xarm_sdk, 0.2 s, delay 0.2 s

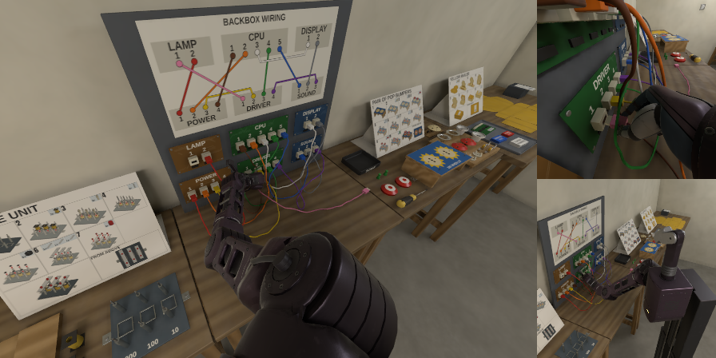R 423 -637 968, 50 -46 -73, -71 -70 -4, 7, tips 11 26 106, 14 53 107, 6 37 53, -8 36 47, -19 35 43. Base. Head -65 43. Camera 86 -78 1579, 31 -66 -68, -90 -43 0
arm.set_servo_cartesian([423.5, -636.9, 968.4, -177.0, -43.1, -47.2])
arm.set_gripper_position(72)
arm.move_thumb(10.8, 25.9, 105.5)
arm.move_index(13.7, 53.4, 106.5)
arm.move_middle(5.8, 37.3, 53.2)
arm.move_ring(-8.5, 36.0, 47.2)
arm.move_little(-18.7, 35.5, 42.9)
base.move(0.0, 0.0, 0.0)
head.move(-64.8, 43.1)

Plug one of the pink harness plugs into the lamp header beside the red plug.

arm.set_servo_cartesian([423.0, -638.2, 968.8, -175.9, -42.2, -45.7])
arm.set_gripper_position(0)
arm.move_thumb(13.6, 38.6, 102.3)
arm.move_index(15.0, 40.5, 102.8)
arm.move_middle(5.8, 37.3, 53.4)
arm.move_ring(-8.5, 36.0, 47.0)
arm.move_little(-18.2, 34.7, 43.6)
base.move(-0.2, -0.1, 0.0)
